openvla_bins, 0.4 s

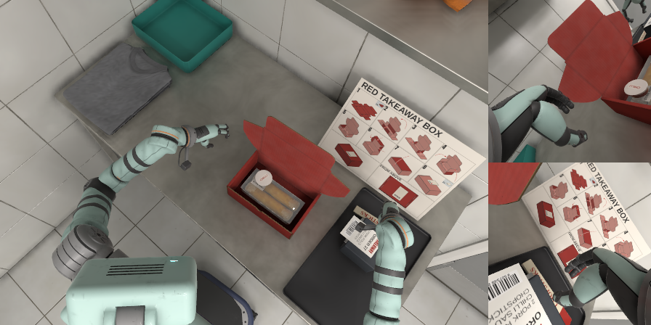R 417 168 1091, 7 42 91, 45 -83 34, 38, tips 13 14 104, 18 64 105, 4 65 105. L -80 -70 1124, 28 21 93, -81 57 11, 43, tips 12 -11 104, 18 -67 105, 4 -67 105. Base. Camera 1185, 1 -40 -92

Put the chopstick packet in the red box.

190 154 126 132 125 157 119 128 128 128 128 128 128 128 128 128 128 128 128 128 128 128 136 128 128 128 128 128 128 128 128 128 128 128 128
